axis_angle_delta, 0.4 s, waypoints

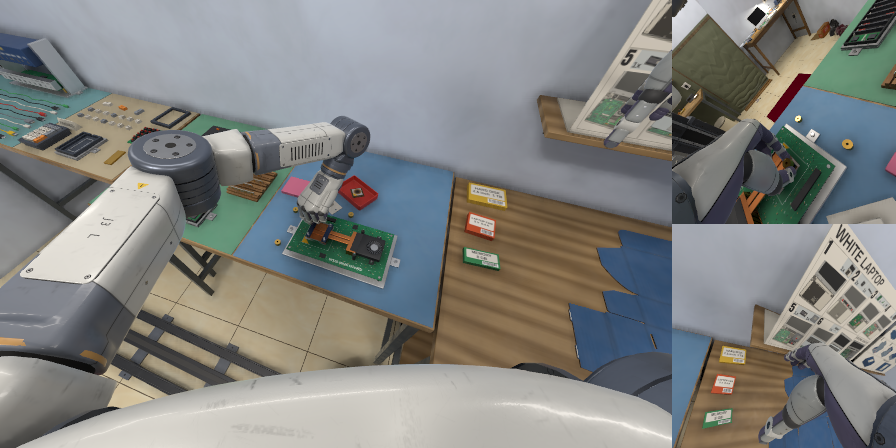R 410 -450 366, 0 0 -100, 62 -79 0, 96, tips 15 -12 123, 21 106 124, 4 106 125, -13 107 122, -28 104 102. L 514 14 59, 0 0 -100, 67 -74 0, 3, tips 16 -34 124, 16 -59 125, 7 -45 63, -10 -43 56, -22 -42 51. Base. Head -5 54. Camera 123 -7 564, 59 -5 -81, -9 -100 0

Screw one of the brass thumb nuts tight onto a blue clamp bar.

right position: 0.0 0.1 0.0
left position: 0.0 0.1 0.0; rotation: 0.06 -0.07 -1.00 7.5; gripper: 0.9; thumb: 0.0 0.4 0.0; index: 0.0 -0.4 0.0; middle: 0.0 0.0 0.0; ring: 0.0 0.0 0.0; little: 0.0 0.0 0.0
base: 0.0 0.0 0.0
